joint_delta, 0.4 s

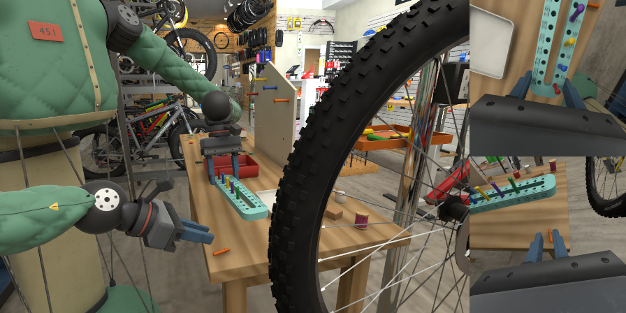R joints 38 54 -78 123 12 -27 42, 602 -69 59, 53 68 -51, 79 -62 0, 20. L joints 32 49 -59 132 46 -87 26, 536 143 96, 19 -17 -97, -68 -73 0, 59. Torso joints 797. Camera 864 -453 362, -42 86 -28, 90 44 -1

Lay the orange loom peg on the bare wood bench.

R521528498538522488501500 L500500500499499502499490
